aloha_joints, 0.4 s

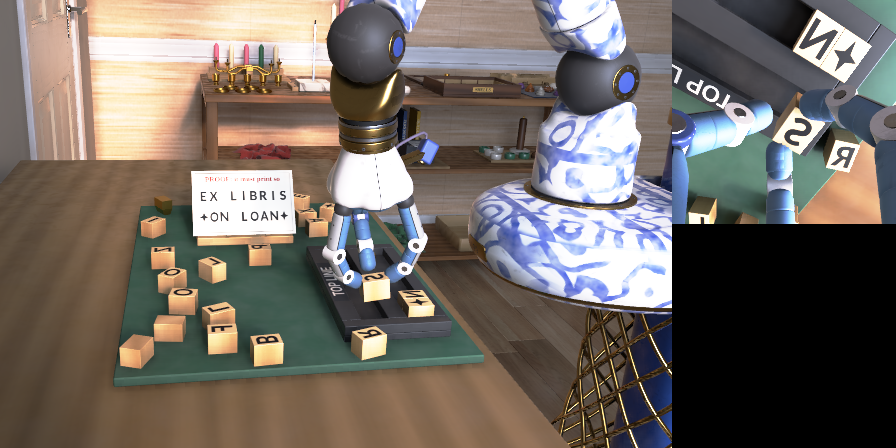R joints -14 34 22 104 -18 55 -45, 425 206 77, -12 -13 -98, -2 99 -13, 25, tips 0 -17 143, 20 8 145, -21 8 145. Torso joints 469. Base. Camera 624 927 377, -20 -93 -32, -98 20 5
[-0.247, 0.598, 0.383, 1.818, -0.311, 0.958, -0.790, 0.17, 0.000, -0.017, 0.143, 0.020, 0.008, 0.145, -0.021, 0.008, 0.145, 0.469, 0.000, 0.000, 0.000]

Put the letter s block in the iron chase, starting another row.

[-0.245, 0.600, 0.383, 1.825, -0.311, 0.940, -0.788, 0.07, 0.000, -0.016, 0.143, 0.011, 0.006, 0.142, -0.012, 0.006, 0.142, 0.469, 0.000, 0.000, 0.000]
